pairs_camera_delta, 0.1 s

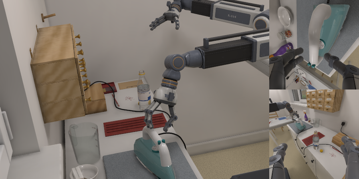R 160 -337 2022, -40 68 -61, -88 -10 46, 126, tips 0 -75 146, 12 74 147, -12 74 147. L 88 136 1397, -25 97 -1, 88 23 42, 49, tips 0 32 145, 12 -34 146, -12 -34 146. Camera 867, -11 -91 -39

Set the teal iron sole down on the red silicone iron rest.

R: position x=+0 y=+0 z=+0 | L: position x=-6 y=+19 z=-2 rotation rx=+0.0 ry=+0.0 rz=+0.1 grip=-14 thumb thumb_x=+0 thumb_y=-5 thumb_z=+0 index index_x=+0 index_y=+4 index_z=+0 middle middle_x=+0 middle_y=+4 middle_z=+0
